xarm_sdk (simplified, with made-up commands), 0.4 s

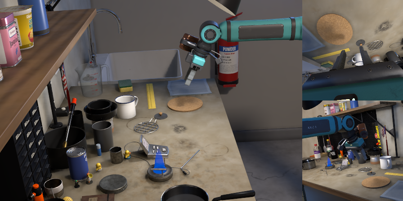R 898 -59 1046, 43 -1 -90, 1 100 0, 43. Camera 973 1581 1672, 5 -92 -40, -100 -2 -7
arm.set_servo_cartesian([897.6, -59.4, 1045.5, -179.9, 25.5, 179.5])
arm.set_gripper_position(329)

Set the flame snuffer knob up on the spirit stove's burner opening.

arm.set_servo_cartesian([974.1, -10.4, 1001.1, -180.3, 30.7, 179.3])
